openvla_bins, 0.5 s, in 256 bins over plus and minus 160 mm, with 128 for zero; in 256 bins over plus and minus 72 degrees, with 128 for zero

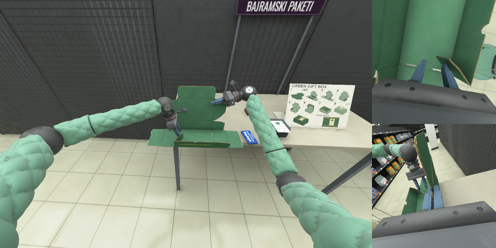R 160 -131 839, -96 21 20, 4 -58 81, 3. L -44 54 857, 34 74 58, -4 63 -78, 39. Base. Camera 644, 0 -78 -63

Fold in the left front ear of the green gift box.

128 128 128 128 128 128 0 151 152 115 128 128 128 90 128 128 128
